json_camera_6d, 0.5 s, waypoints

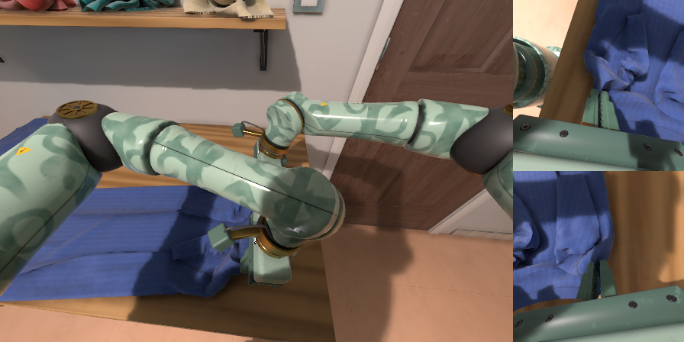R -12 31 499, -37 66 65, -2 -71 71, 7. L -19 178 355, -37 66 65, -2 -70 71, 4. Base. Head 0 45. Camera 1205, 0 -71 -70
{"right": {"position": [-0.012, 0.031, 0.499], "rotation": [-0.927, -0.250, -0.280, -0.023, -0.708, 0.706], "gripper": 0.007}, "left": {"position": [-0.019, 0.178, 0.355], "rotation": [-0.929, -0.249, -0.274, -0.021, -0.704, 0.710], "gripper": 0.004}, "base": [0.000, 0.000, 0.000], "head": [-0.001, 0.782]}

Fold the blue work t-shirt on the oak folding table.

{"right": {"position": [-0.042, 0.001, 0.467], "rotation": [-0.989, -0.090, -0.121, -0.022, -0.709, 0.705], "gripper": 0.007}, "left": {"position": [-0.048, 0.148, 0.324], "rotation": [-0.988, -0.095, -0.120, -0.019, -0.703, 0.711], "gripper": 0.001}, "base": [0.000, 0.000, 0.000], "head": [-0.002, 0.781]}
